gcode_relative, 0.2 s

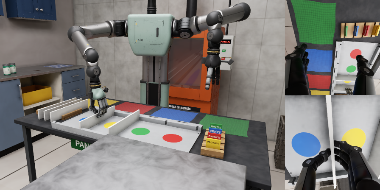R 563 -166 54, 1 10 -99, 18 98 10, 1, tips 0 -11 144, 23 9 146, 0 8 146, -23 8 146. L 465 409 238, 1 -1 -100, 98 -20 1, 126, tips 0 76 145, 23 -74 147, 0 -74 147, -23 -74 147. Base. Camera 1622 367 460, -94 -25 -25, -26 96 1

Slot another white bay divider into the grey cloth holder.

T1 G91 G1 X0.3 Y0.0 Z1.5 A0.0 B0.0 C0.0 S0.0
T1 M100 (thumb) 0.0 -6.1 5.1
T1 M100 (index) 0.0 3.6 1.9
T1 M100 (middle) 0.0 3.7 2.9
T1 M100 (ring) 0.0 4.8 2.9
T2 G91 G1 X0.4 Y-0.1 Z-0.1
